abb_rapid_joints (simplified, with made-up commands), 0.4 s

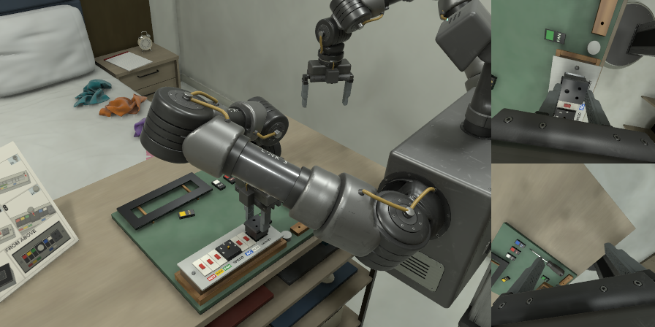R joints 137 19 -130 105 -58 37 -151, 510 -189 251, 0 0 -100, -62 -78 0, 110. L joints 114 29 -115 132 -67 7 95, 408 201 109, 0 0 -100, -100 7 0, 43. Torso joints 685. Base. Camera -124 779 848, 57 -58 -59, -71 -70 0
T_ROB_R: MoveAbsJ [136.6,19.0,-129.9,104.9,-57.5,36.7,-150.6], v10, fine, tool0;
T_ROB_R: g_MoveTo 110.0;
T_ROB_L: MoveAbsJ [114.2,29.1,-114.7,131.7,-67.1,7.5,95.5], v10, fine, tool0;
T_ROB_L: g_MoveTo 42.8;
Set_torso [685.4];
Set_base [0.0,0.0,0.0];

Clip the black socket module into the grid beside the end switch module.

T_ROB_L: MoveAbsJ [113.6,28.9,-114.9,131.4,-67.1,6.8,95.3], v20, fine, tool0;
T_ROB_L: g_MoveTo 33.1;
Set_base [-0.1,0.0,0.0];
